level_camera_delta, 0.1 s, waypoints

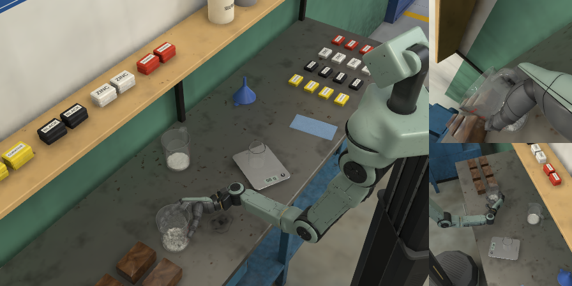R -176 1464 1058, -51 16 -84, -86 0 52, 103, tips 19 -5 149, 27 117 150, 5 116 150, -16 113 145. Camera 1539, -2 70 71, 100 3 0

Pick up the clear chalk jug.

R501496500500500500486t501531502i500481502m500489500r500494501
